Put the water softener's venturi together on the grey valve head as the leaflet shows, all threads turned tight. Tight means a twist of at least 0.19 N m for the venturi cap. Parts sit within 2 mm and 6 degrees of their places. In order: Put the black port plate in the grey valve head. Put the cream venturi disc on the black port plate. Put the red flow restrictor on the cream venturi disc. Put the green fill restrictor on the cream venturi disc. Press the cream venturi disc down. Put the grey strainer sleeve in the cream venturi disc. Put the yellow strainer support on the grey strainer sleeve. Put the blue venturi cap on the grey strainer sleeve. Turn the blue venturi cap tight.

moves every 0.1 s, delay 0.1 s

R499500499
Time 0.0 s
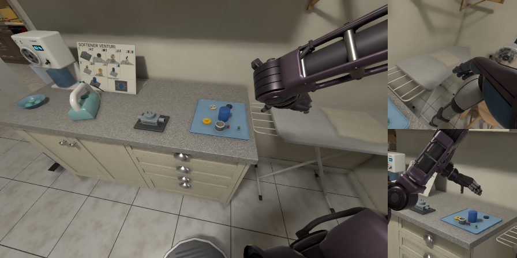C547 R565563333514587547598480509081t513490603i518589604m503590605r489590602l476588586e573491272

R500499500
R503497501501500501500
R509494502502501502500
R517491502504502503500e512501485
R526488502505503503500e516502479
R532486502506502504500e522505474
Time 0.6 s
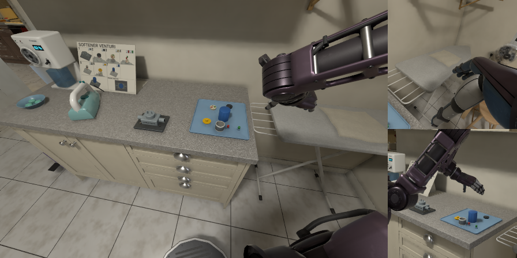C547 R570560334511586550598483506081t513490603i518589604m503590605r489590602l476588586e579492266

R538486502507502506500e527510469
R543488500508502507500e529514466
R546492498508502507500
R547497497508500507500
R546503497507499508500
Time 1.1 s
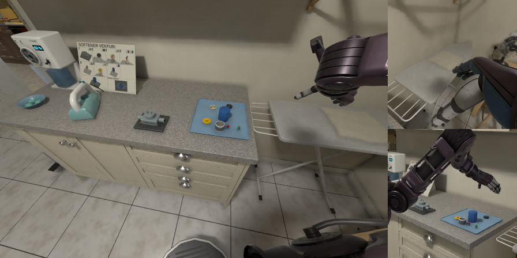C546 R592554335503580560600495502081t513490603i518589604m503590605r489590602l476588586e594501249

R544510498507497507500e531538471
R538517500507495506500e530543477
R530523504506493506500e527546483
R522527508506492504500e523546490
R513529512505490503500e519546496
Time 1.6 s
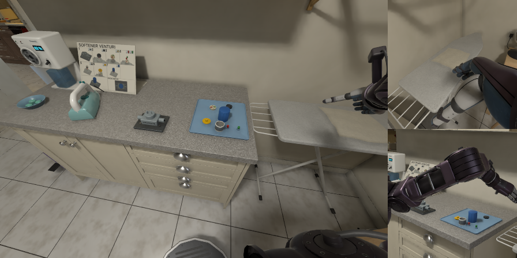C546 R613564337485570569599508513081t513490603i518589604m503590605r489590602l476588586e608522238

R505528516504488501500e515543501
R498526518504488500500e511538507
R493523520504488498500e509534508
R489520520504488498500e506529511
R487516519503489497500e504524511
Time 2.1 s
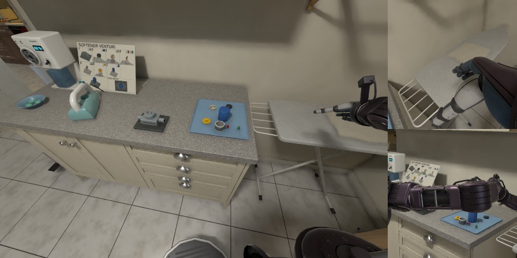C546 R612577346470565569593506535081t513490603i518589604m503590605r489590602l476588586e614542241

R487512516503490497500e502519512
R488508513503492497500e501513510
R491505509502495498500e501510506
R494502505501497498500e500505505
hold
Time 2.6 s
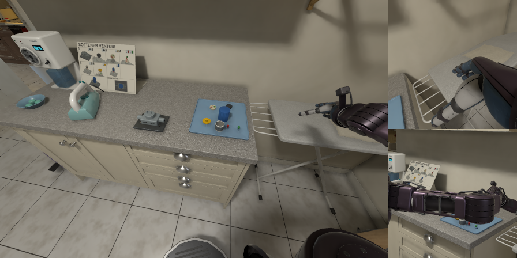C546 R607581352464564568588500547081t513490603i518589604m503590605r489590602l476588586e615548245

hold
hold
R499500500
hold
hold
R498499500
hold
hold
R498500500
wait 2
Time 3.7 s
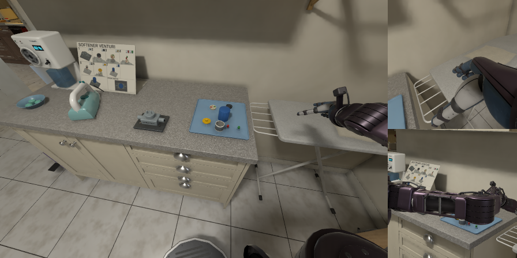C546 R606581352464564568588500547081t513490603i518589604m503590605r489590602l476588586e615548245

B502501500
B509505501
B519511503
B529517505
B538522506
B545527507
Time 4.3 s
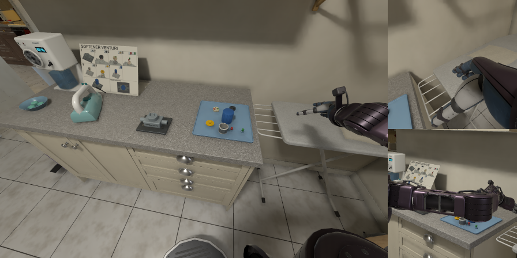C546 R606581353464564568588500547081t513490603i518589604m503590605r489590602l476588586e612548249

B551530507
B555532508
B556532508
B556533508
B554532508
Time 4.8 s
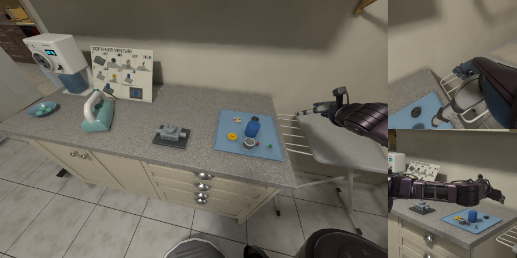C547 R606581352464564568588500547081t513490603i518589604m503590605r489590602l476588586e615548245

B548529508
B542524507
B534519505
B525514503
B514508502
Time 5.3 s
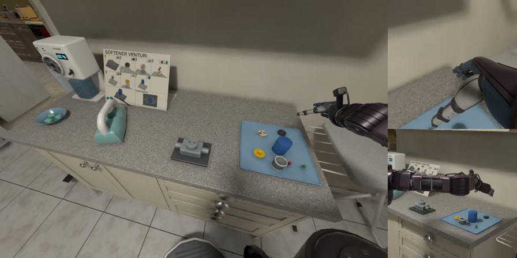C547 R607581352464565567588500547081t513490603i518589604m503590605r489590602l476588586e615548245

hold
hold
hold
hold
hold
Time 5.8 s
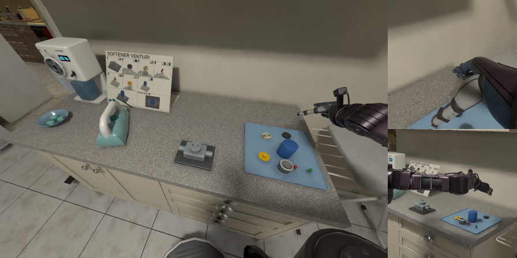C546 R606581352464564568588500547081t513490603i518589604m503590605r489590602l476588586e614548246

hold
hold
hold
hold
Rr500496501
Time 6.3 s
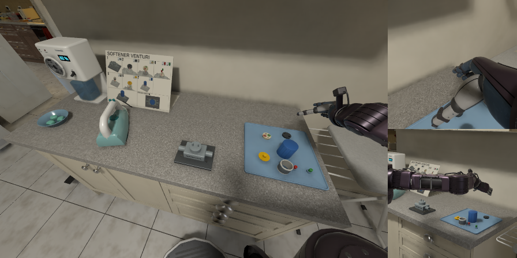C546 R606581352464564568588500547081t513490603i518589604m503590605r489590602l476588586e615548245

Ri501500500m501500500r500476499l501487505
Ri502500500r501449481l504461502
Rm502500500r502450459l506447481
Rr503470456l504459462
Rl503483464
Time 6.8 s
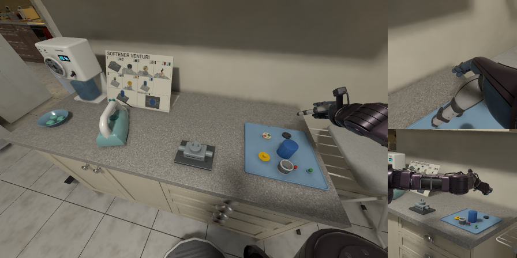C546 R606581352464564568588500547081t513490603i520589604m505590605r492534567l482534571e615548245

Rl501498482
Rr500501497l500501494
R499502502498501499500t500509501i500488501m500491500r500500498l500500497
R501508506494504497500t500512501i500485501m500488500r500500499
R503515511488507494500t500513501i500487500m500488500
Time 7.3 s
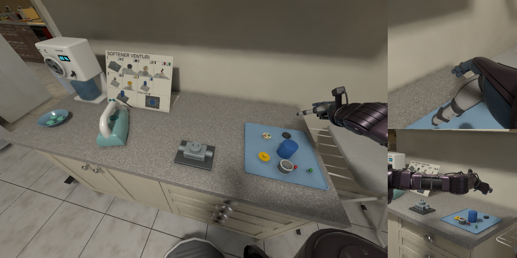C546 R607583354468569565590500544067t513499605i520576605m505580605r492534555l482532550e615548248

R505522514480511491500t500510500i500496500m500490500
R505527515474515490500t500505500i500497500m500495500
R504528515471516490500m500499500
R501526513473514492500t500510500i500493500m500497500r500500499l501501499
R499518509481509496500t500503500i500499500m500498500r500500499l501500500
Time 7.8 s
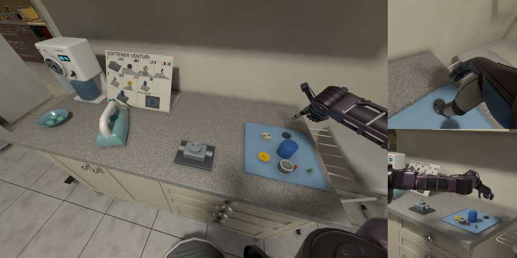C547 R610597359491593535597501523053t513507605i520571605m505574605r492534555l482533550e609555272

R501508504489506497500t500499500r500500501
R502503502493505498500t500496500r500500501
R502503501494505498500
R501506502493504498500
R501507503493503498500e489485516
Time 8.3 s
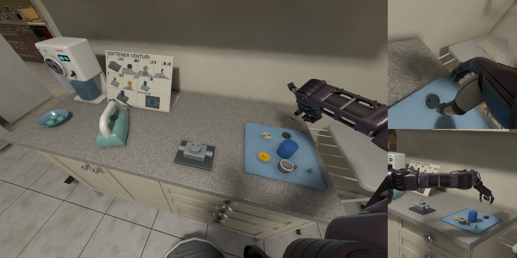C547 R612601361497598520599500514052t513507605i520572605m505572605r492534556l482532550e604550282

R501507503493503499500e489488516
R501505503494504499500e488490517
R501512503492505499500e484493521
R502522505488506499500
R502526505489506499500
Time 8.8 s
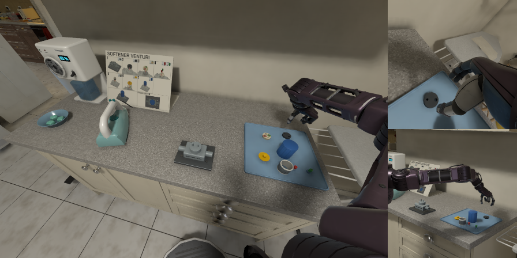C546 R613607362499600505600500506052t513507605i520572605m505572605r492534556l482532550e596546293

R500522503494503499500
R499512500
R500504497
R499500498
hold
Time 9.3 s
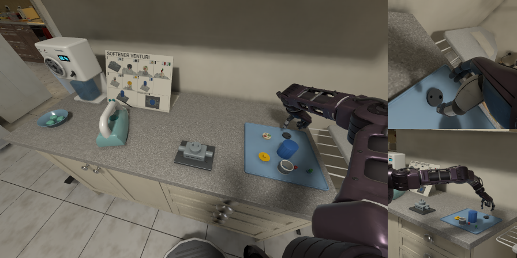C547 R613614363500600500600500503052t513507605i520572605m505572605r492534556l482532550e592549297

hold
R500507499
R502517498
R502525498
R502527498
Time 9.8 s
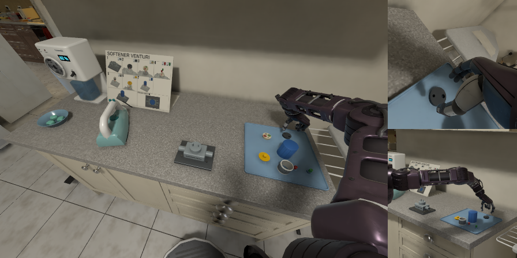C547 R614620363500600500600500503052t513507605i520572605m505572605r492534556l482532550e591552298

R500523498
R500516498
R499507499
R499501499
hold
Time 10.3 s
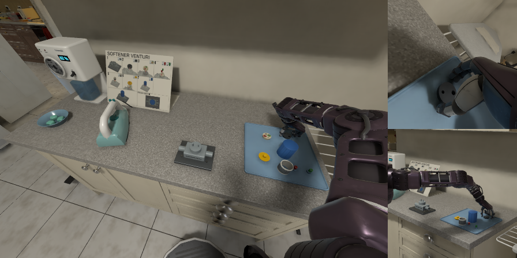C547 R615627363500600500600500503053t513507605i520572605m505572605r492534556l482532550e590556299

R499501499
Rt500505500i500495500m500495500
hold
Ri500495500
Rt500505500i500495500m500495500
Ri500495500m500495500
Rt500504500i500495500m500495500
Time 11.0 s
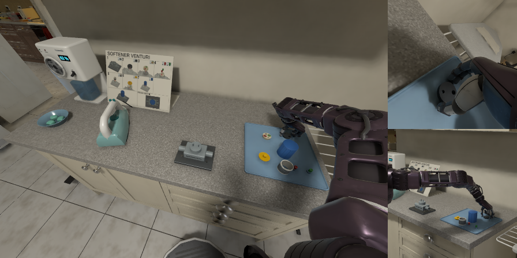C546 R615627363500600500600500503044t513510605i520566605m505567605r492534556l482532550e590556299

Rt500505500i500495500m500495500
Ri500495500m500495500
Rt500505500i500495500m500495500
Rt500505500i500494500m500495500
Rt500501500i500494500m500501500
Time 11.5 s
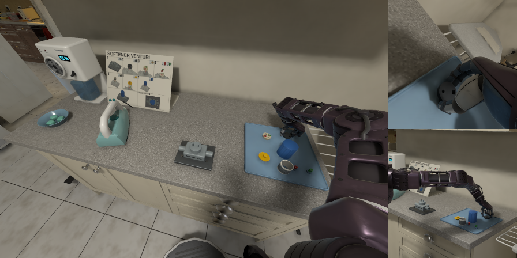C546 R615627363500600500600500503035t513512605i520560606m505560605r492534556l482532550e590556299

Ri500494500
Rt500506499i500497499m500498499
Rt501512498i499495498m500494498r500500498l500500498
R498502499500500501500t501518497i499492498m500491498
Rr500500497l501500498
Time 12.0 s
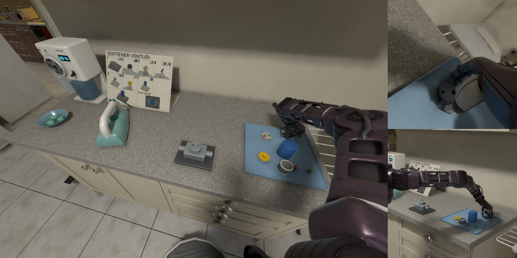C547 R615627363500600500600500503033t512513604i520559605m505559605r492534554l482532549e590556299

R499501499t502517497i499491498l501500498
Rr500500498
Rr500500498l500500498
hold
Rr500500498l500500498
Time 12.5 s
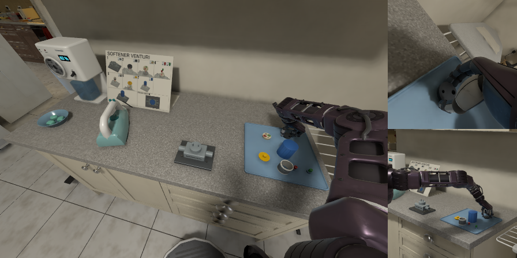C546 R615627363500600501600500503033t513513604i520558605m506559605r492533551l482533546e590555299

R498500499
R495493499500497500500r500500498l500501498
R490485497500492500500
R478478493500483500500e516483483
R465477490500474500500r500501498l500501499e520483478
R459480488500469500500e520487475
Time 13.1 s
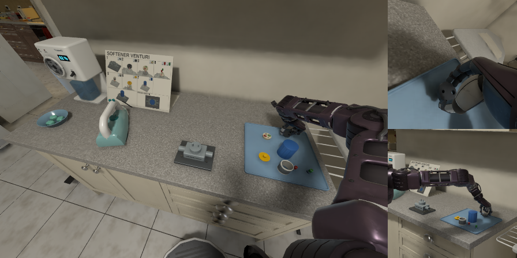C547 R608621361500600500598500520033t513513604i520558605m506559605r492533549l482533544e596549292

R459484489500466501500
R461487490500465501500
R464489490500465500500r499501499l500501499
R465489490500465500500
R466490491500465500500e512508481
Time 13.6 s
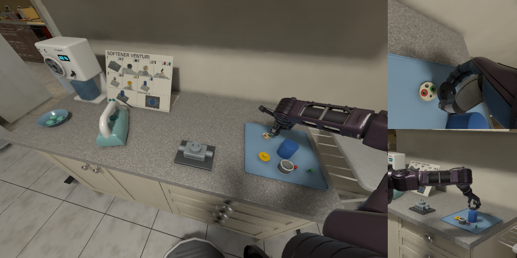C547 R588614356500600501568499573033t513513604i520558605m506559605r492535547l482535543e605549281

R467490492500465501500e510509483
R469491492499465501500
R469490492500465500500
R469491492500465500500
R470491492500465501500
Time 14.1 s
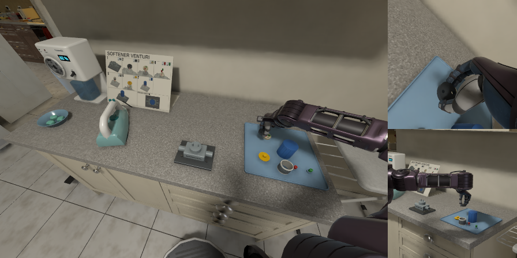C547 R570609351500600500506500600033t513513604i520558605m506559605r491535547l482535542e608551274

R470491493500465501500
R471491493500465501500
R471491493500465500500
R470491493500465500500
R470491493500465501500
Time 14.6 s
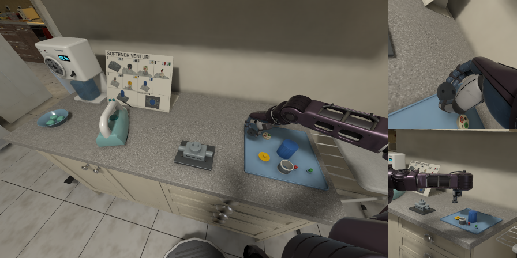C547 R555604348500600500446500584033t513513604i520558605m506559605r491535547l482535542e607550275

R470491493499465501500
R469492493499465500500e489491519
R469491492500465500500e487491521
R469490492500465501500e484493524
R468491492500465501500e482495525
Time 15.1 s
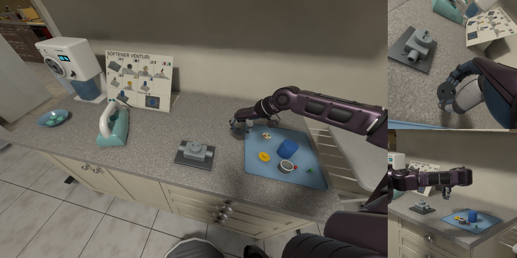C547 R540599344500600499406500535033t513513604i520558605m506559605r491535547l482535542e601547285

R467491492500465500500
R466490491500466500500
R465490491500466500500
R463489490500466500500e468491529
R460489489500466500500e463489529
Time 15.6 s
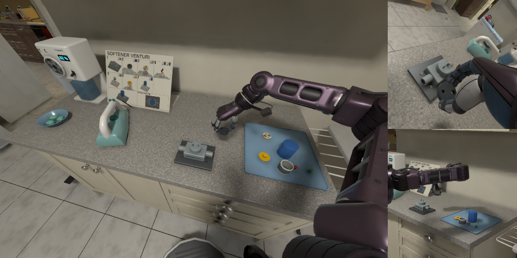C547 R524595340500600499402500479033t513513604i520558605m506559605r491535547l482535542e588544300

R457488489500466500500e459491528
R456491488500468500500m499492497r500501500e457495526
R463498490500476500500
R472506492500484500500
R486511495500492501500
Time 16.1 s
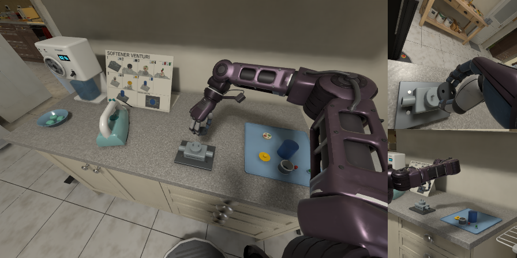C547 R503592334500600499428499431033t513513604i520558605m505559605r491536547l482535542e569542312

R495513497
hold
R500503499
R499500499
hold
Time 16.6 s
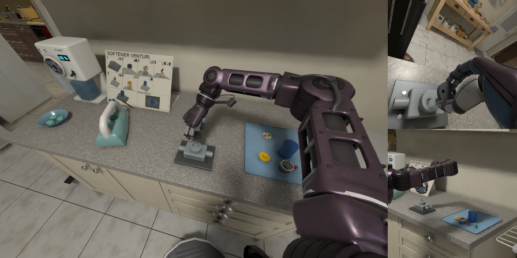C547 R502596334499600499429499429033t513513604i520558605m505559605r491536547l482535542e567544313

hold
hold
R500499498
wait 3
R499505499
R498512500
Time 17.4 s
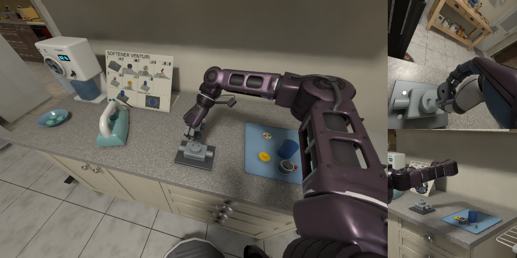C547 R502596334499600499429499429033t513513604i520558605m505559605r491536547l482535542e568544313

R498519500
R498521500
R498517499e498504501
R499511499e498501501
R499505499501500499500e500502500
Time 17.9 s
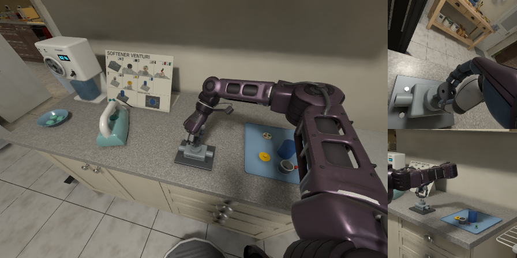C547 R501606334500600499429499429033t513513604i520558605m505559605r491536547l482535542e566548314

Re500502500
hold
hold
hold
R499501498
R499504498t500516497
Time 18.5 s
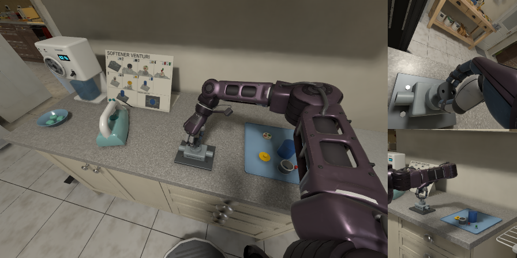C547 R501606334500600499429500429033t513513604i520558605m505559605r491536547l482535542e566548314

R499505499
R499505499
R499504499
R499504498
R499504498
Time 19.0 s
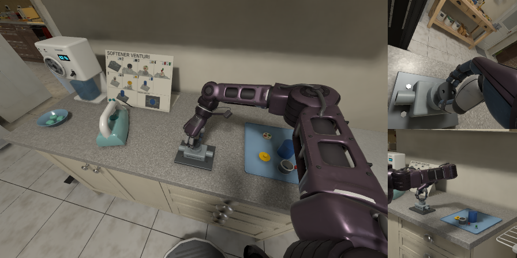C547 R501609334500600499429500429033t512513604i520558605m505559605r491536547l482535542e566550314

R500504498
R500504499
R499504499
R499503499
hold
